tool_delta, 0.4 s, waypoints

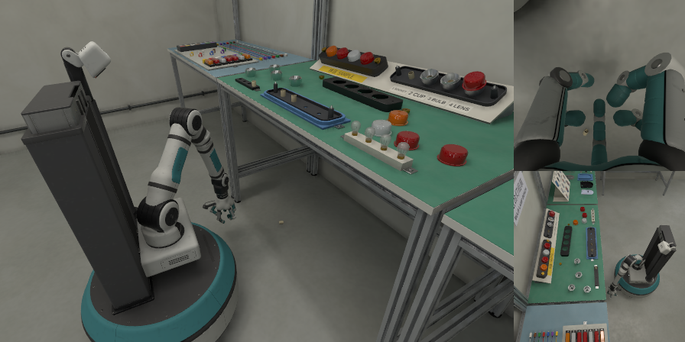R -225 1028 1169, 1 100 0, 45 0 89, 30, tips 0 -26 146, 26 -8 109, 16 22 108, -10 13 141, -26 -8 108. Base. Camera 1167, -3 53 85, 100 6 0

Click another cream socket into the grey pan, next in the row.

R500500500500500500504t500500500i500500500m500500500r497504505l500500500 B500500500
